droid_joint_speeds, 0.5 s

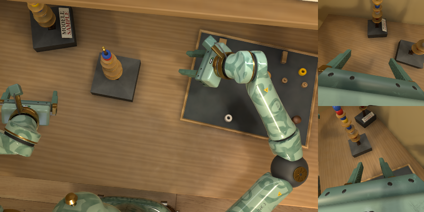R joints 106 48 -65 87 -95 88 -59, 639 -172 203, 21 68 -70, 96 -29 1, 47. L joints 149 54 -102 138 118 -117 118, 503 248 218, 64 24 -73, 8 -97 -24, 110. Torso joints 146. Base. Camera 323 -120 1154, 19 2 -98, 10 -100 0

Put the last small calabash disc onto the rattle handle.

[-0.22, 0.33, -0.01, -0.41, 0.12, 0.06, -0.65, 0.57, 0.00, 0.00, 0.00, 0.00, 0.00, 0.00, 0.00, 0.00, 0.000, 0.000, 0.000, 0.000]
